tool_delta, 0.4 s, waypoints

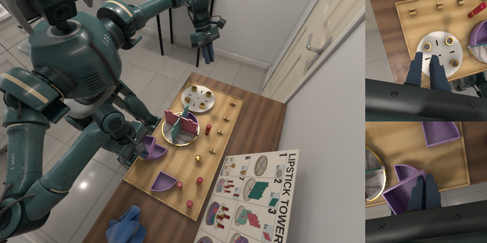R -138 569 198, 25 96 -13, -47 1 -88, 3. L 115 490 590, 28 88 -38, -80 0 -60, 14. Base. Camera 701, 0 86 50, 100 0 0

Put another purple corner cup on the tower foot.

R489416536493499521497 L500500500500500500500 B500500500
